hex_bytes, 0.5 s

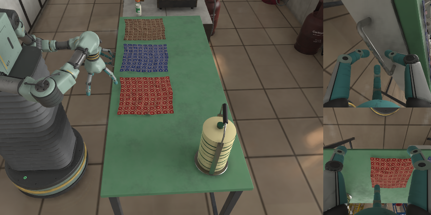R -298 846 929, 0 100 0, 45 0 89, 142, tips 0 -82 147, 71 41 146, -71 41 147. L -352 1130 1492, 82 57 5, 57 -82 3, 42, tips 0 29 147, 25 -14 147, -25 -14 147. Base. Camera 1847, 1 74 67, 100 -1 0

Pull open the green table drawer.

8008008008008008000008008008008008008008008008008077F8855800800800B3C800800800800800800800800800800800800
